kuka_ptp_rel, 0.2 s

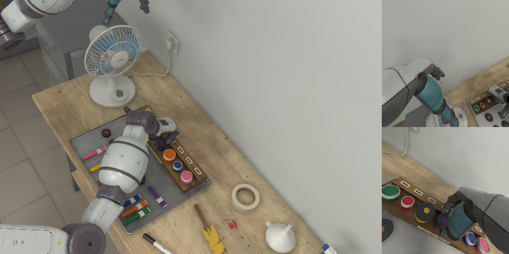R joints 60 23 -50 78 27 -72 40, 850 -113 82, -2 -1 -100, 100 -2 -2, 36, tips 22 27 153, 34 85 155, 9 83 154. L joints 91 15 -35 79 37 -110 32, 817 92 581, 0 0 -100, -100 0 0, 119, tips 21 14 152, 30 -130 154, 6 -130 154. Torso joints 562. Base. Camera 283 -814 1371, 44 43 -79, 79 -60 12

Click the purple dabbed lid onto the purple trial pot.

R: PTP_REL {A1 -0.02, A2 0.03, A3 0.00, A4 0.08, A5 -0.01, A6 -0.03, A7 0.03}
R: GRIP(21.4)
R: SET_thumb({thumb_x -0.3, thumb_y -1.0, thumb_z -0.3})
R: SET_index({index_x 0.7, index_y -1.7, index_z -0.7})
L: PTP_REL {A1 -0.01, A2 0.02, A3 0.01, A4 0.08, A5 0.01, A6 -0.04, A7 0.03}
